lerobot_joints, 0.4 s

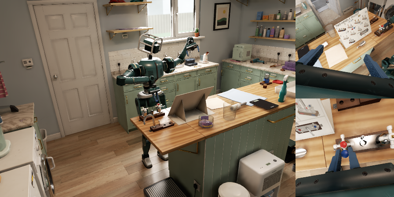R joints 94 48 -103 140 -124 83 95, 376 -147 1033, 46 1 -89, 2 -100 0, 20. L joints 99 123 -38 113 138 -93 140, 205 432 1379, 73 -37 -57, -63 -69 -36, 110. Torso joints 478. Base. Camera 1987 -1058 1811, -83 42 -38, 47 88 -6
{"right_j1.pos": 93.6, "right_j2.pos": 47.7, "right_j3.pos": -102.7, "right_j4.pos": 139.8, "right_j5.pos": -123.6, "right_j6.pos": 83.3, "right_j7.pos": 95.1, "right_grip.pos": 18, "left_j1.pos": 98.7, "left_j2.pos": 123.2, "left_j3.pos": -37.7, "left_j4.pos": 112.6, "left_j5.pos": 137.7, "left_j6.pos": -93.1, "left_j7.pos": 139.9, "left_grip.pos": 100, "t1.pos": 478.5, "forward.pos": 0.0, "left.pos": 0.0, "turn_left.pos": 0.0}

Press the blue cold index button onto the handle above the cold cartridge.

{"right_j1.pos": 95.5, "right_j2.pos": 67.5, "right_j3.pos": -105.1, "right_j4.pos": 139.4, "right_j5.pos": -123.6, "right_j6.pos": 77.5, "right_j7.pos": 83.5, "right_grip.pos": 0, "left_j1.pos": 98.9, "left_j2.pos": 123.3, "left_j3.pos": -38.1, "left_j4.pos": 112.9, "left_j5.pos": 137.6, "left_j6.pos": -92.9, "left_j7.pos": 139.7, "left_grip.pos": 100, "t1.pos": 479.8, "forward.pos": 0.0, "left.pos": -0.1, "turn_left.pos": 0.0}
